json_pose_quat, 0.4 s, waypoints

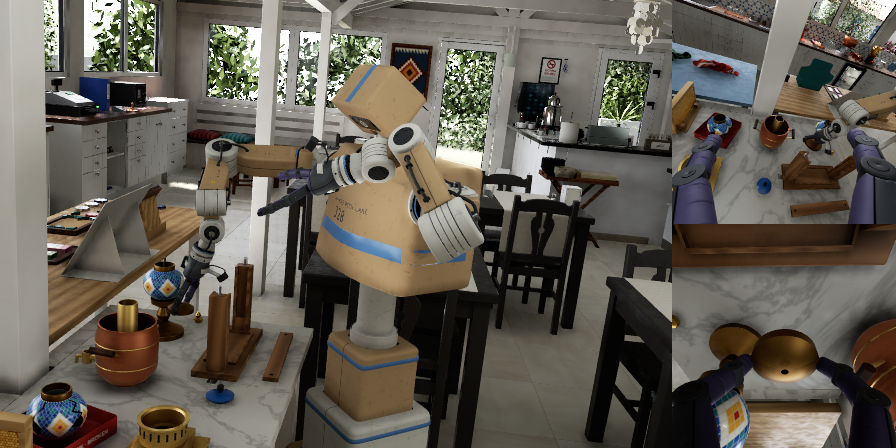R 423 -314 134, 26 -20 -95, 63 78 1, 63, tips 0 -39 146, 0 40 146. L 377 122 531, 58 -71 -40, -61 -71 35, 126, tips 0 75 146, 0 -74 147. Base. Camera 977 1363 792, -51 -83 -22, -86 50 8
{"right": {"position": [0.423, -0.314, 0.134], "rotation": [0.156, 0.331, 0.929, -0.051], "gripper": 0.063, "thumb": [0.000, -0.039, 0.146], "index": [0.000, 0.040, 0.146]}, "left": {"position": [0.377, 0.122, 0.531], "rotation": [0.326, 0.812, -0.201, 0.440], "gripper": 0.126, "thumb": [0.000, 0.075, 0.146], "index": [0.000, -0.074, 0.147]}, "base": [0.000, 0.000, 0.000]}

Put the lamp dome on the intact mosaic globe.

{"right": {"position": [0.427, -0.385, 0.259], "rotation": [0.156, 0.259, 0.952, -0.042], "gripper": 0.049, "thumb": [0.000, -0.027, 0.144], "index": [0.000, 0.022, 0.144]}, "left": {"position": [0.377, 0.122, 0.530], "rotation": [0.325, 0.812, -0.201, 0.441]}}
